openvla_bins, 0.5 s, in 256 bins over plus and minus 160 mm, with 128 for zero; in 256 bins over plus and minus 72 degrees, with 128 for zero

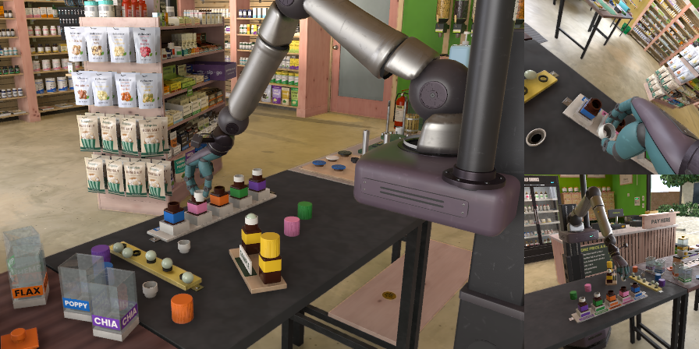R -167 44 1367, 0 95 30, -77 -19 61, 24, tips 15 28 124, 24 67 125, 7 66 125, -10 43 56, -22 42 51. Base. Camera 582, 0 -95 -30

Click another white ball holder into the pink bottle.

118 124 164 128 128 129 24 128 126 128 128 129 128 128 128 128 128 128 128 128 128 128 128 128 128
